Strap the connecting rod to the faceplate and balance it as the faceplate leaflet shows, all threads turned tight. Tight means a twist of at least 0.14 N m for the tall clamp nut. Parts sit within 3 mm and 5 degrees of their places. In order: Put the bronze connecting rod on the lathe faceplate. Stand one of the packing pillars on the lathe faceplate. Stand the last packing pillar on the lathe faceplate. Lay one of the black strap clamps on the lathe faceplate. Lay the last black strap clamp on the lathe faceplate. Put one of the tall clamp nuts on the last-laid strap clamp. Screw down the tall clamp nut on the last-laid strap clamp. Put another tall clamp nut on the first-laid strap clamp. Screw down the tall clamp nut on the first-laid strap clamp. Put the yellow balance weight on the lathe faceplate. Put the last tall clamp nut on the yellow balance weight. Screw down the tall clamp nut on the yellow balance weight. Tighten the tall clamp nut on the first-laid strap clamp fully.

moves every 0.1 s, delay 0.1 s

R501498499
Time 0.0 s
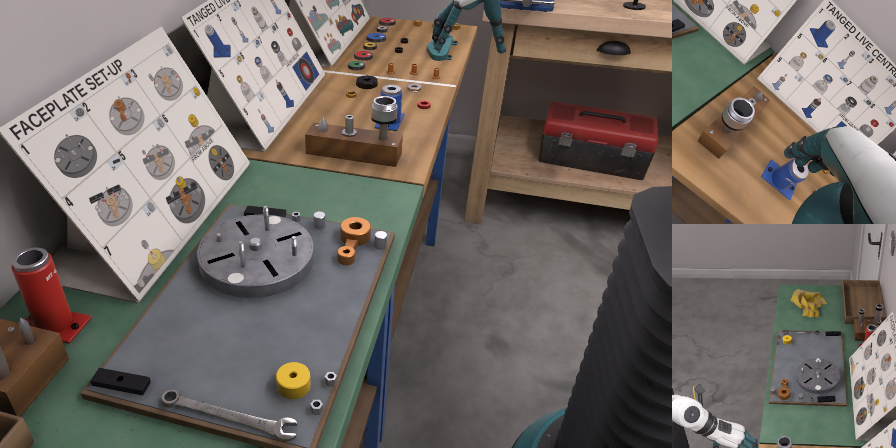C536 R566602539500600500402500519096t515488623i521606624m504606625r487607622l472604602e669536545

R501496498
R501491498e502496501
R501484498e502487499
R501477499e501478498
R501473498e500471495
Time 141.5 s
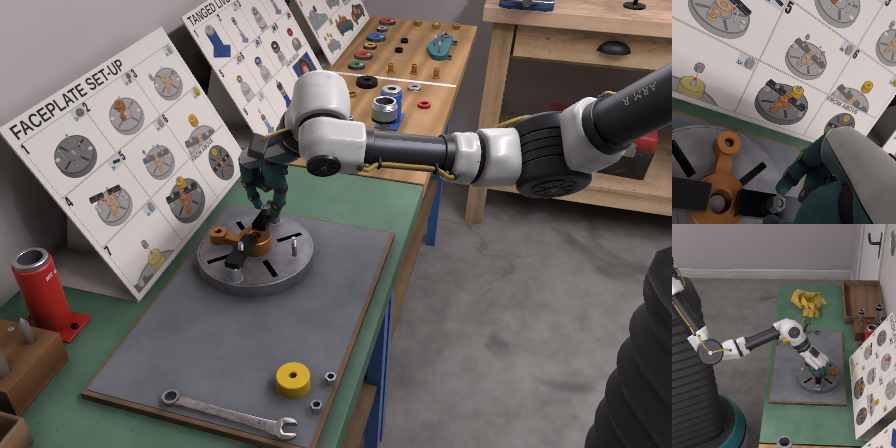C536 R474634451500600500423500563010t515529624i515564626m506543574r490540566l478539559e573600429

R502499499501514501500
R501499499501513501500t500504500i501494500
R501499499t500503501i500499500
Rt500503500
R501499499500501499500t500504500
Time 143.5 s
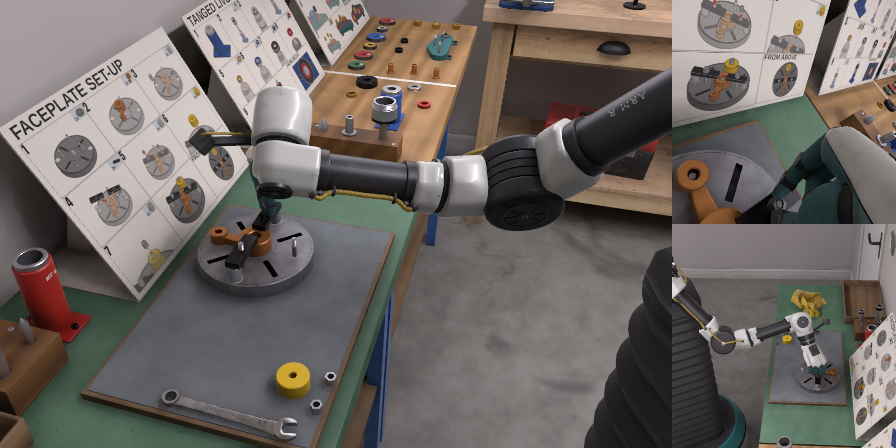C536 R474634451499600500475500597000t510537623i517557625m506544564r490542557l478541552e560601414

R502499499500501500500
R502499498500504500500
R502499498500507500500
R502498499500508499500t515534482m500500499r500501500l500501499
R502498499500507499500
hold
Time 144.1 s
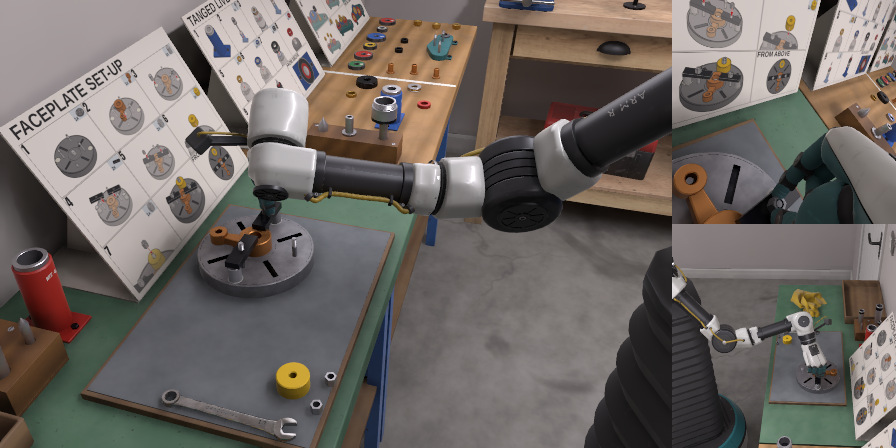C536 R474634451499600500481499598000t510537623i517557625m506545563r490542556l478541551e558601413

Rt517534482i506469483
hold
hold
R502499499499503500500t518535481
R502499499499506500500
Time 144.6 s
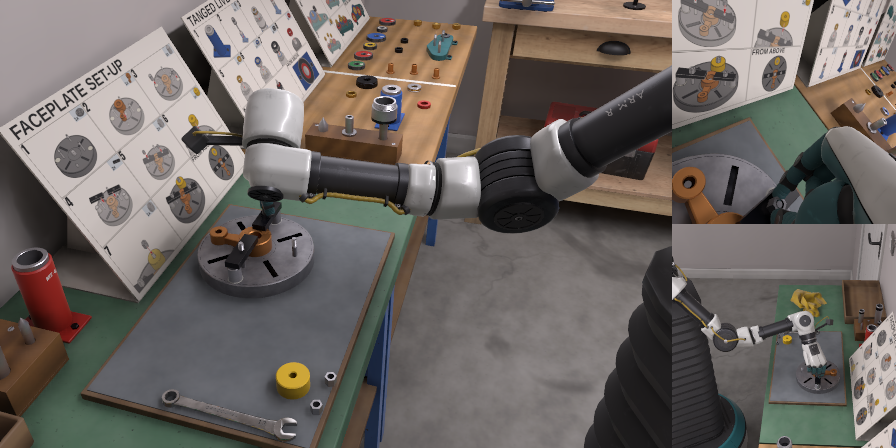C536 R474634451500600501484499599000t510537623i517557625m506545562r490543556l478542551e557600412

R502499499500508500500
R502499499500508500500
Rt519535481
hold
Rt520535480i506470484
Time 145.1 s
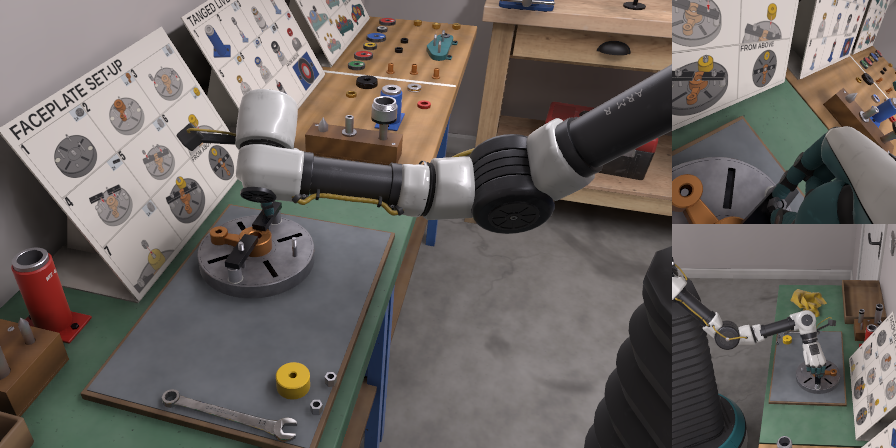C536 R474634451499600500494500600000t510537623i517557625m506545562r490543556l478542551e555599410

R502498499500501499500
hold
hold
R498498498i506472485
R498499500500500500500t511533482
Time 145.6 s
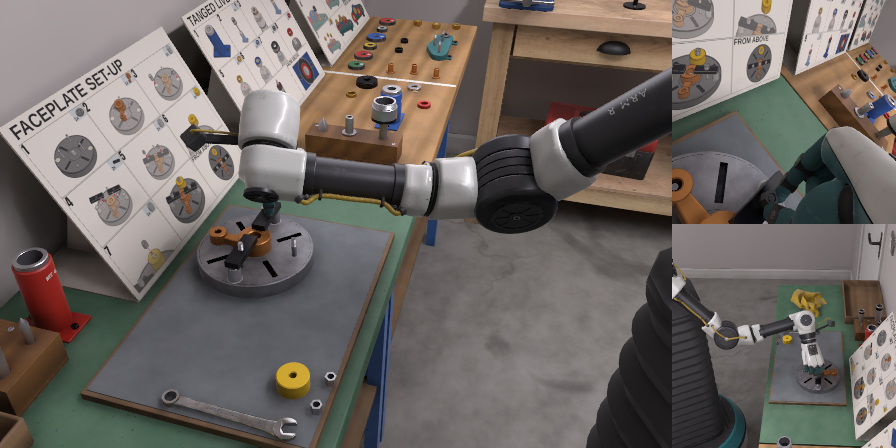C536 R477635451501600500495500600000t521542622i518545620m506545562r490543556l478542551e556600410

R496497502t499528485i504480488
Rt495526487i504483490
hold
Rt495526486i504482488
Rt494527486
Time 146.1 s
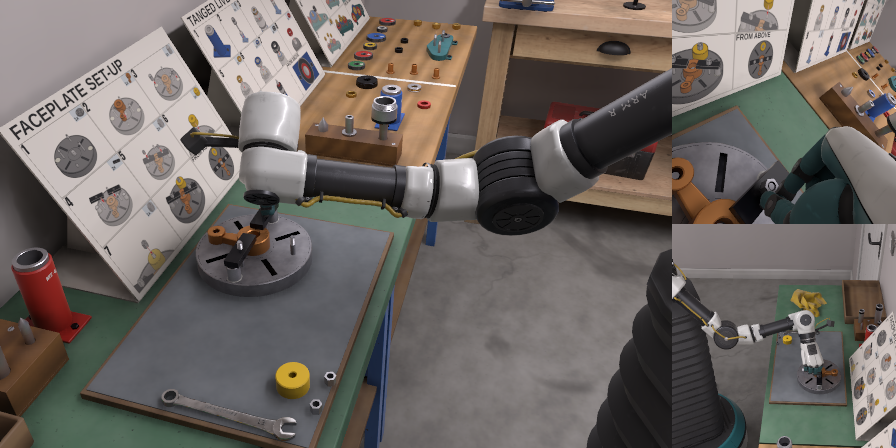C536 R477635450502600500495500600000t526544621i518543620m506545562r490543556l478542551e556600410

Rt495527485
Rt494526485i503483488
Rt497522487i502486490m500500501l500499501
Rt496507495i499500498m500501504r500499503l500500502
Rt494488501i495518505m500499510r500499504l501497505
Rt493480503i494526507m500499507r500498506l501498507
Rt494481503i494525507r500499504
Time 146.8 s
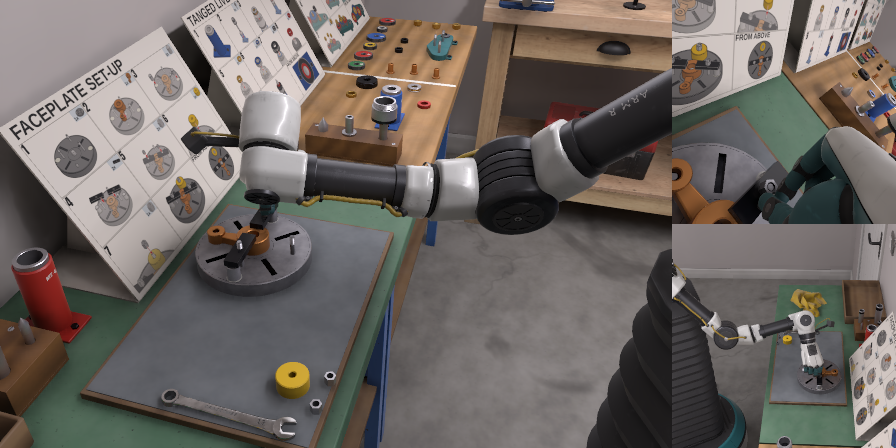C536 R477635451502600500495500600000t527540621i518545620m506544569r490541559l478540554e556600410

Rt492488502i495521504m500500502l501500504
Rt495497500i496513501m500500502r500500502
Ri497510500m500500502r500500502
Rt498501500m500500502r500500502
Rr500500502
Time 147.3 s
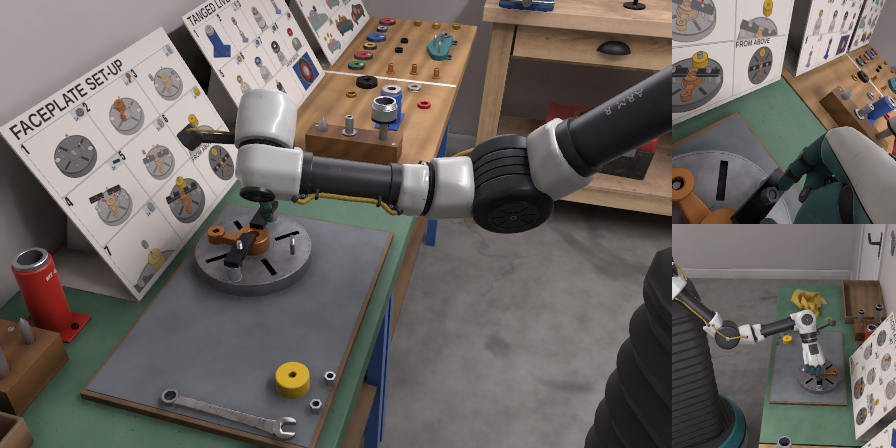C536 R475634451501600501495499600018t517525623i514571626m507544573r490541564l479539559e555599410

Rt499501501i498502500
Rt499501501i498501500
Ri499499499
hold
Rt500501500i499498499
Rt500502500i499497500
Rt500507498i499495499m500500499
Rt501519494i501483495m500500497r500500497l500500498
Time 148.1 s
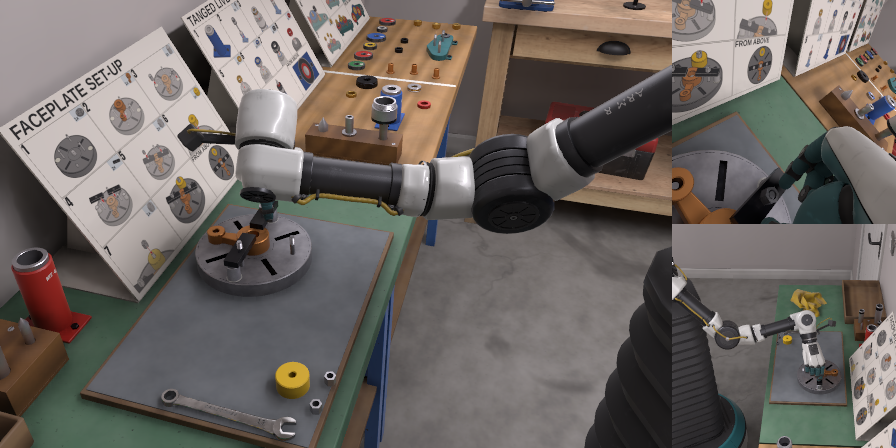C536 R475634452501600501495499600015t516527624i514571626m507544574r490540566l479539559e555599410

Rt503530488i503472489l500500497
Rm500500497r500500497
Rt502512496i501486495m500500497r500500497l501501497
R498495498t501501500i499496500m500500497
R498491492500499502500t501496502i499500501m500500497r500500497l501501498
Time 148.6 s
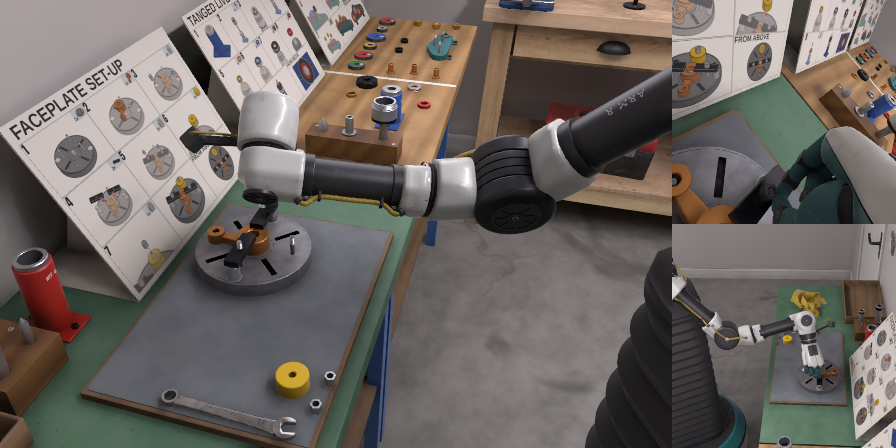C536 R476635451501600500495500600000t515546619i517555621m507544570r490540562l479540556e556600410

R499486484500497502500t501493502i499501501m500500497r500501497l500500498
R503486475500488502500t500492503i499502501m500500497l500500498
R507489469500478501500t499486504i498509503m499500503r500500503l500499503
R511495469500472500500
R508496480500479500500i499506501
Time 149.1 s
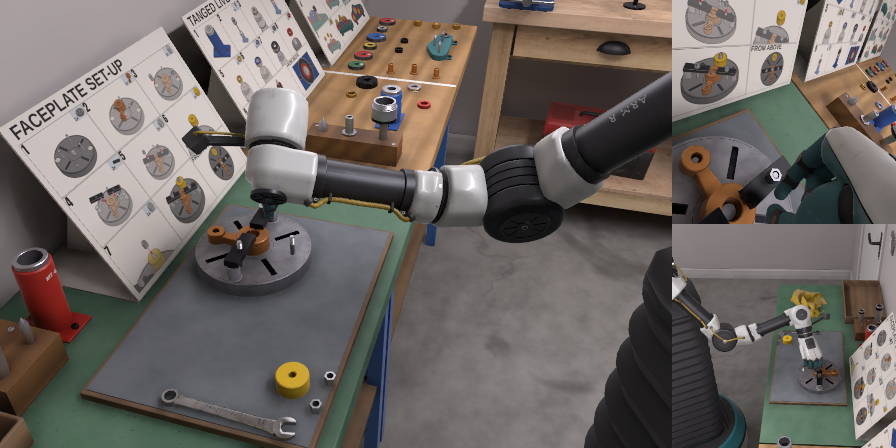C536 R477631442500600501477499597005t515533624i515563625m506544568r490541561l479540555e563605410

R504498491i500500499m500500502r500500502l500500502
Rm500500502r500500502l500500502
Rm500500502r500500502
R501498497500498500500i500501500m500500502r500500502
R504499489500491500500m500500502r500500502l500500501
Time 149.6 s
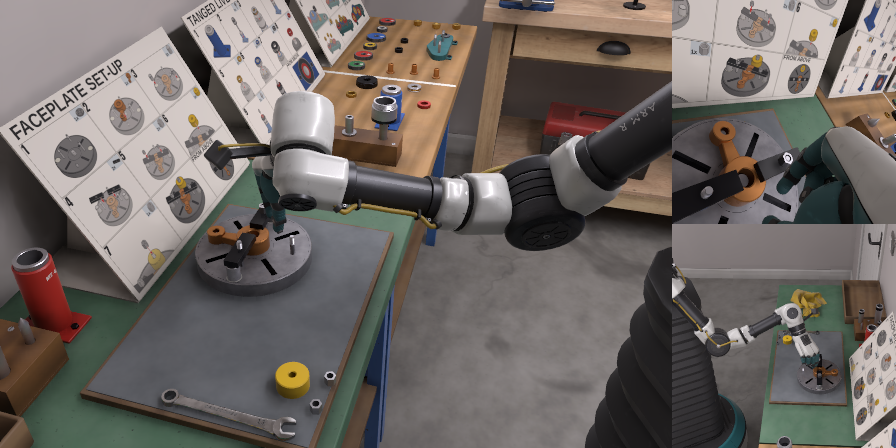C536 R478631439500600500464500593011t515528625i515565625m506544572r490541564l479539559e565606410

R508500480500483500500m500500502
R510500475500476500500
R511500474500472500500
R510500475500471500500
R509501477500470500500
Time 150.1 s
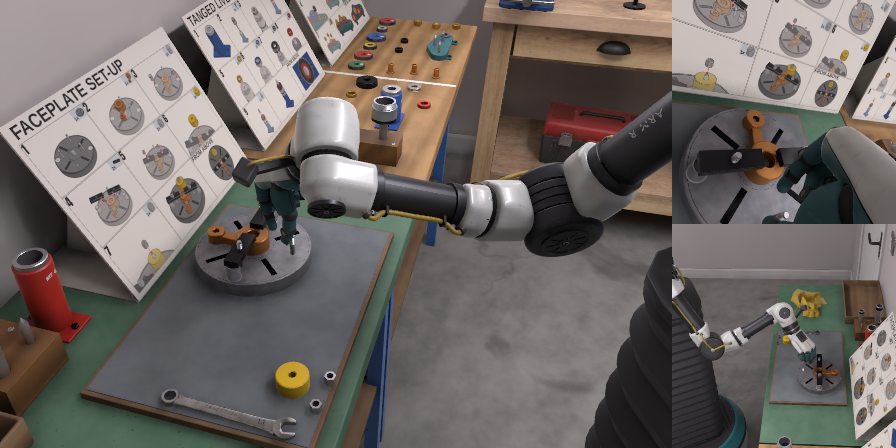C536 R482632429500600501435499576012t515528625i515566625m506544574r490541566l478539559e576611413

R508500478499471500500
R508500479499471500500
R507500479499471500500
R507500480500470500500
R507500480500471500500
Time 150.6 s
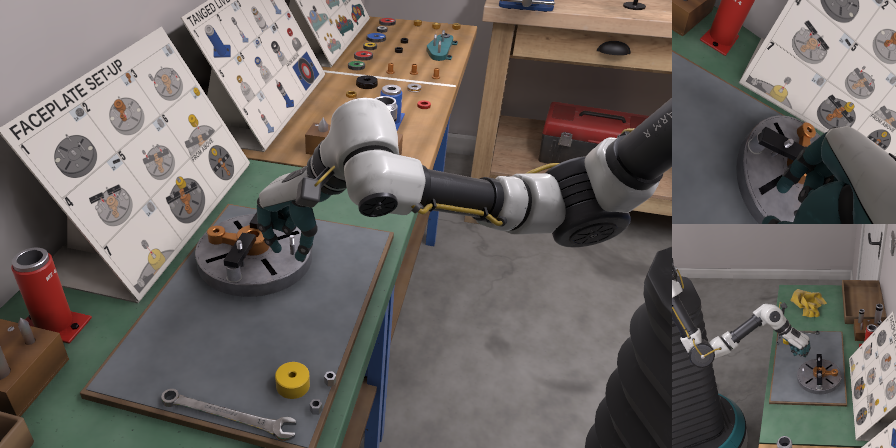C536 R485633419500600500407500537012t515528625i515566625m506544574r490541566l478539559e585610420

R507500480499471500500
R507500481499471500500
R507500481499471500500
R507500481500471500500
R506500481500471500500
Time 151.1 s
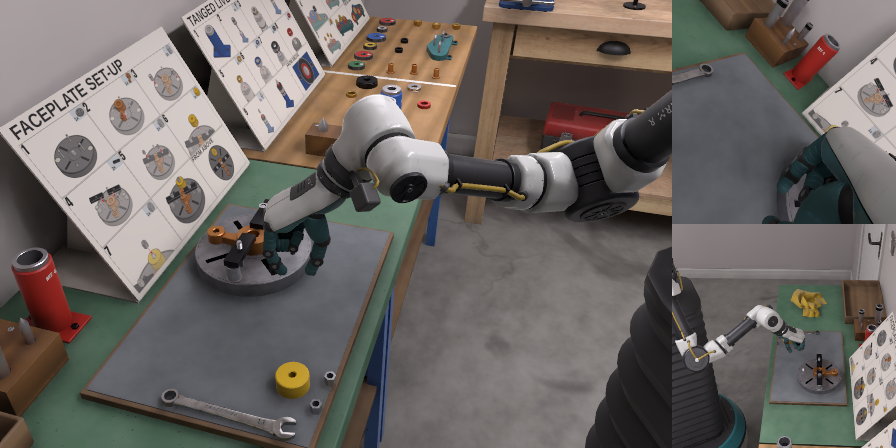C536 R488633411500600500400500495012t515528625i515566625m506544574r490541566l478539559e588607427

R506500481499470500500
R507500481499470500500
R507500481499471500500
R507500481500471500500
R506500481500471500500
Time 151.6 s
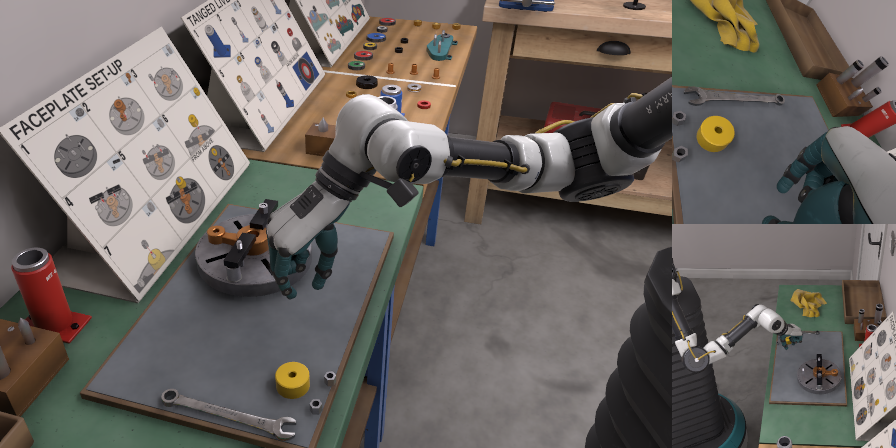C536 R492634402500600500417500445012t515528625i515566625m506544574r490541566l478539559e587603432

R506500480500471500500
R507500479499471500500
R507500478499471500500
R508500478500470500500
R508501477500470499500
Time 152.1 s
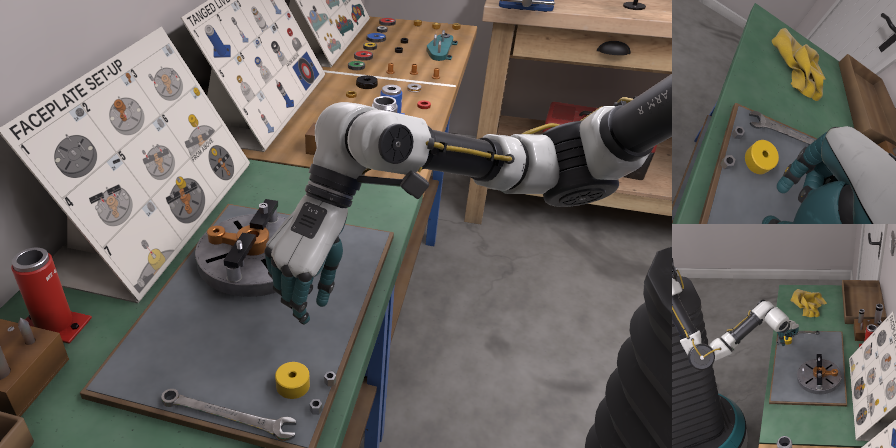C536 R495635394500600500447500415012t515528625i515566625m506544574r490541566l478539559e581604429

R509501476500470499500
R509501474500472500500
R509500475500474500500
R508500477500479500500
R505499486500487500500
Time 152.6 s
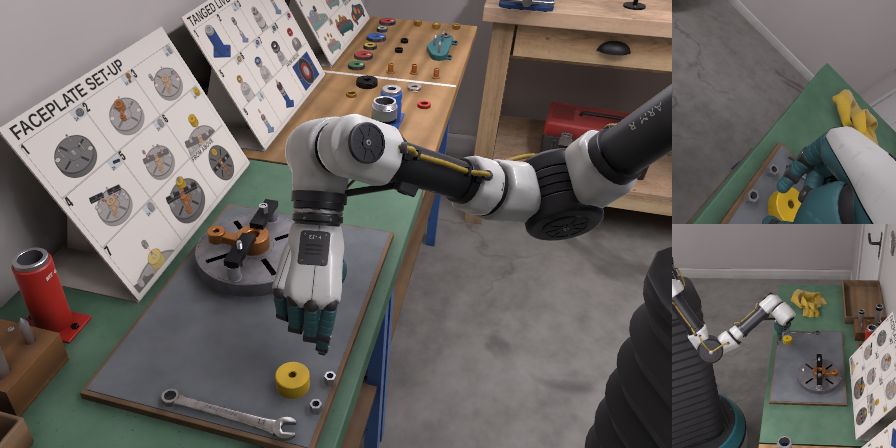C536 R498636382500600500492500400012t515528625i515566625m506544574r490541566l478539559e573608416

R503499494
hold
hold
hold
R501500499
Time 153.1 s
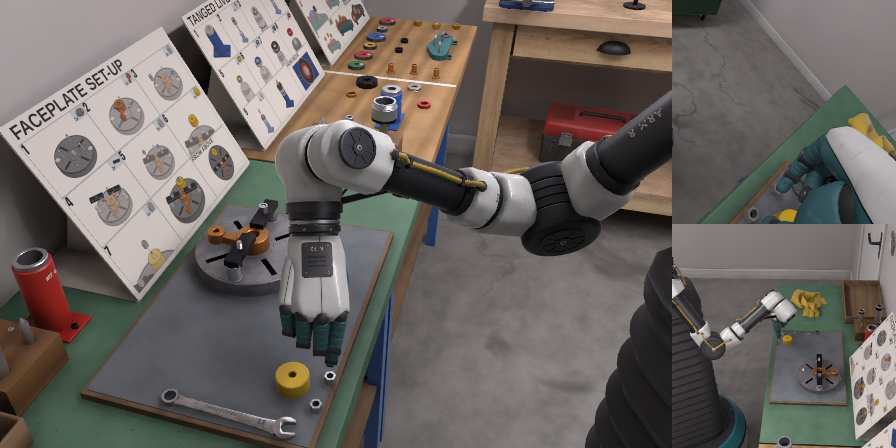C536 R500636379500600500504500400012t515528625i515566625m506544574r490541566l478539559e571609411

R501508498501498500500
R501517498501496500500
R501524498500495500500
R500526500500496500500
R501522500
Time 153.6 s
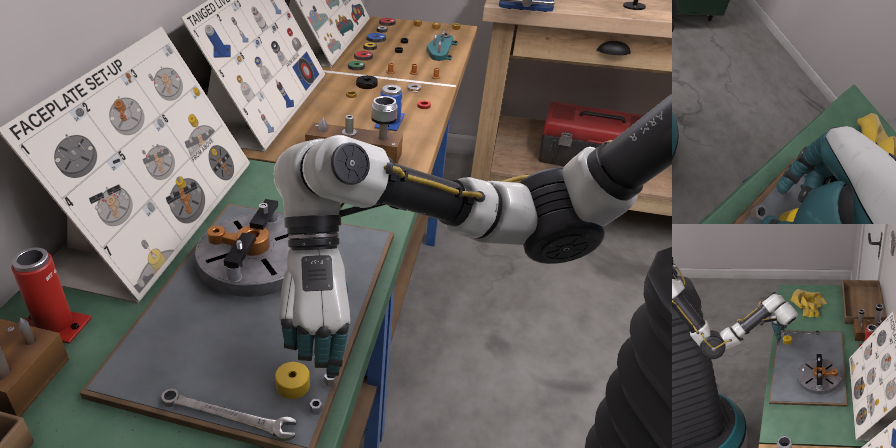C536 R500643379500600500508500400012t515528625i515566625m506544574r490541566l478539559e571611408

R501516500
R501508499
hold
hold
hold
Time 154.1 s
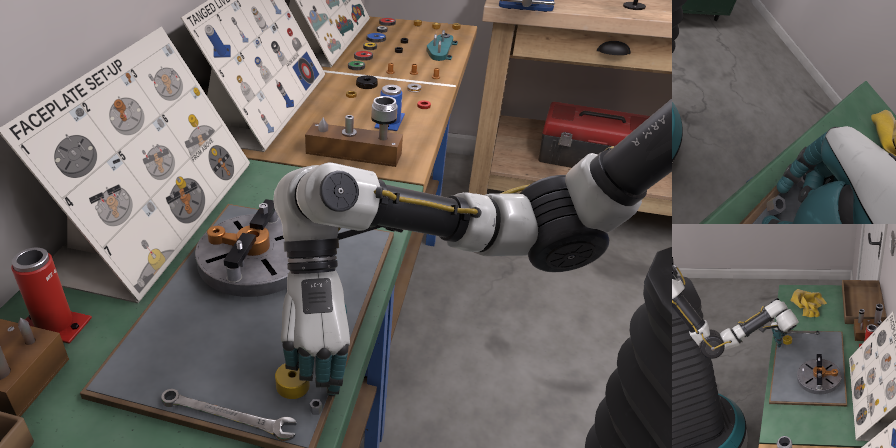C536 R500649379500600500509500400012t515528625i515566625m506544574r490541566l478539559e572611406

Rt500506500i500496500
hold
Ri500496500
Rt500506499i500496500
Rt500506499i500496500
Ri501496500
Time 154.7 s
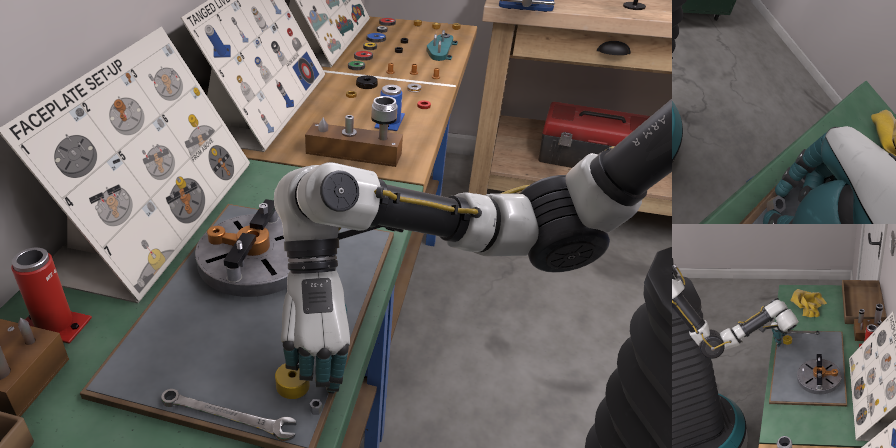C536 R500649379500600500509500400005t515533625i515562625m506544574r490541566l478539559e572611406

Rt500501500i500499500
Rt501506498i501494498m500500499r500500499l501500499
Rt501511496i502489496m500500497r500500497l501500497
Rt501514495i502487495
R500494500m500500497r500500497
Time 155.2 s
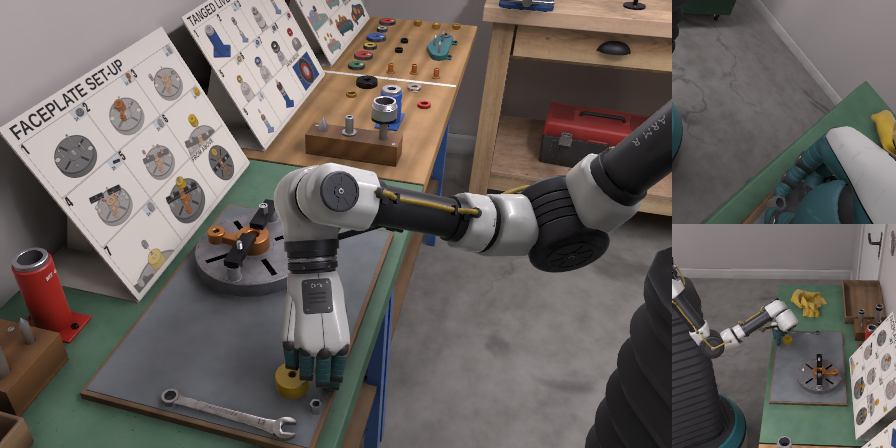C536 R500649379500600500509500400001t515536624i516559625m506544572r490540564l479540558e572611406

R499487501i502487496m500500497r500500497l500500498
R495478508500501500500m500500497l500500498
R489472517500504500500m500500497r500500497l500501498
R481471529500507500500i502487495m500500497r500500497l501501498
R474475538500510500500
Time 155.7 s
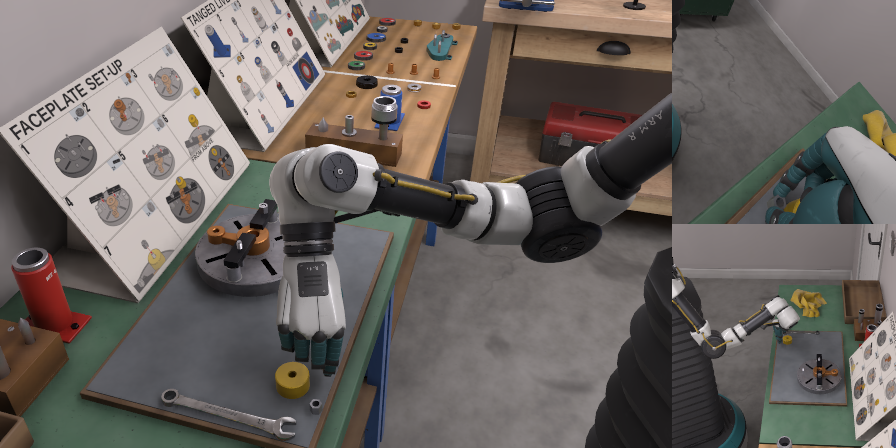C536 R497641383500600500506500400000t515536624i516559625m506544568r490540560l479540554e568607413

R470481545500512500500t502513495m500500497r500501497l500501498
R469485547500513500500
R468487548500514500500m500500497l500500498
R469488547501515500500m500501498r499501499l500501499
R469488546501514501500
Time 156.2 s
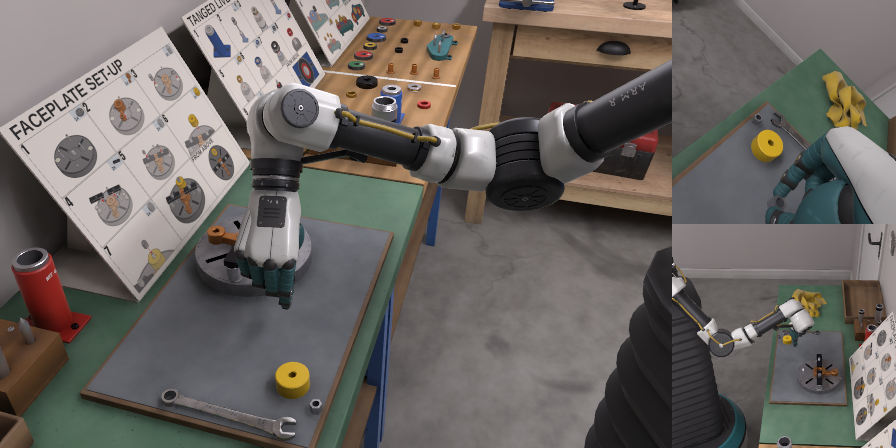C536 R484634403501600500489500401000t515536624i516559625m506544564r490541557l479541552e561598422

R472489543501512501500
R475490539500510501500t502513496r500501499
R479491533501508500500
R484492526501506500500
R488493519501504501500
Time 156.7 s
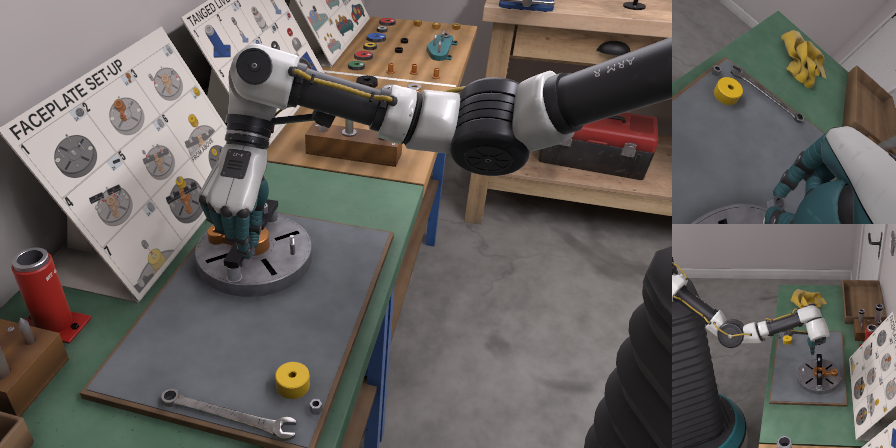C536 R469630424501600500469500405001t515536624i516559625m506545563r490543556l478542551e548583423

R493495512501503501500
R497496506
hold
hold
hold
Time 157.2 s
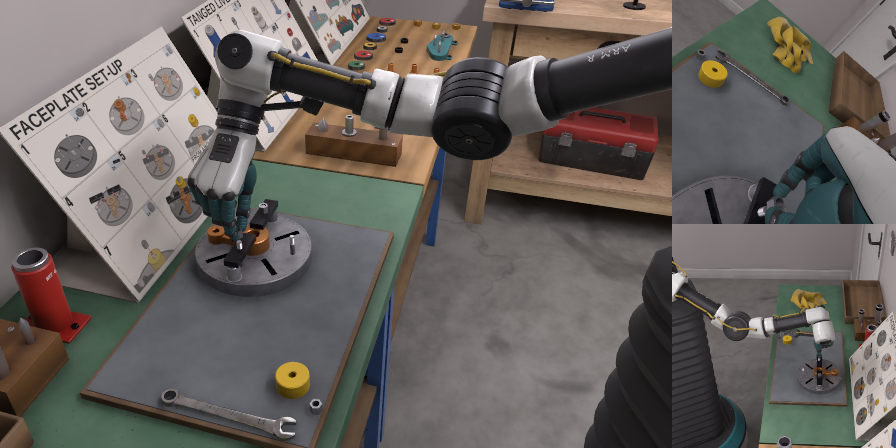C536 R466629429500600500466501406001t515536624i516559625m506545563r490543556l478542551e545580423

R502499499
R502501500
R502503501499500500500
R502504501
R502503501
R502501500500500501500t503514496
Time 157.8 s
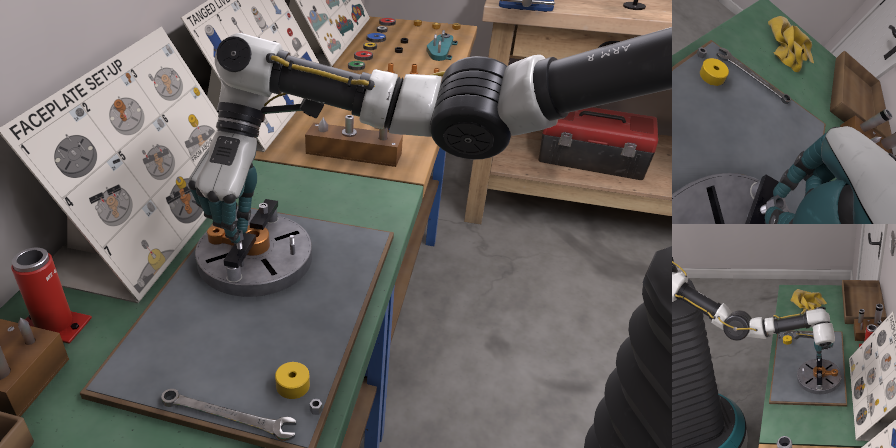C536 R466631429501600500466500406001t515536624i516559625m506545563r490543556l478542551e544580423

R502500499
R502500499
R502501499
hold
R502500499
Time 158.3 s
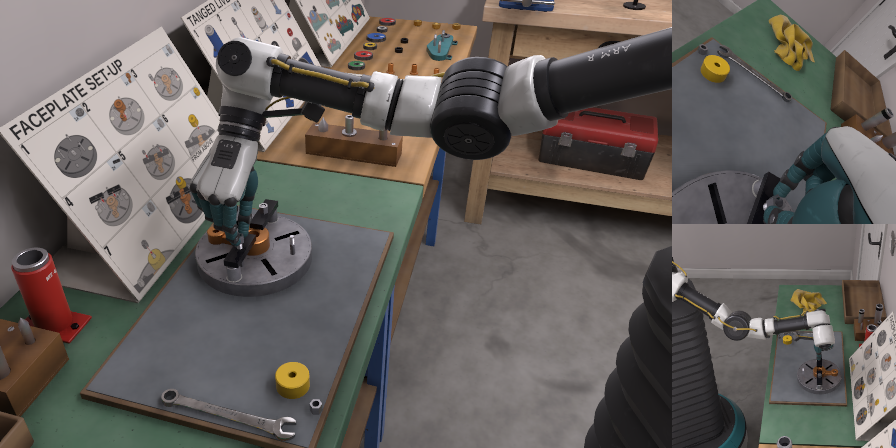C536 R466632430500600499466499406001t517536624i516559625m506545563r490543556l478542551e544580422

R502500499
hold
R502500499
hold
hold
